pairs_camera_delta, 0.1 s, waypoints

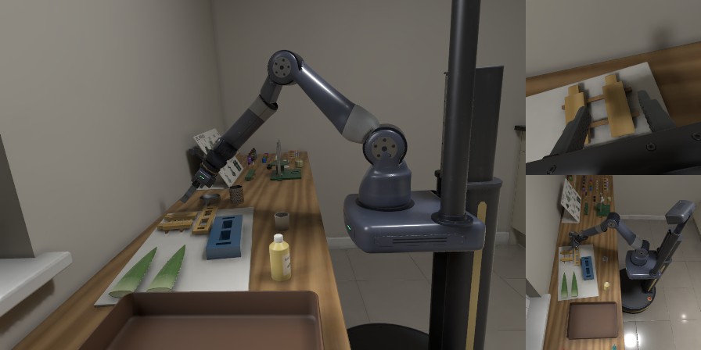R -273 75 1120, -64 75 18, -1 -24 97, 64. Base. Camera 1233, -8 -97 -24

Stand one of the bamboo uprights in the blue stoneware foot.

position x=-26 y=+47 z=+6 rotation rx=+0.0 ry=+0.0 rz=-0.5 | base forward=+0 left=+0 turn_left=-0.1
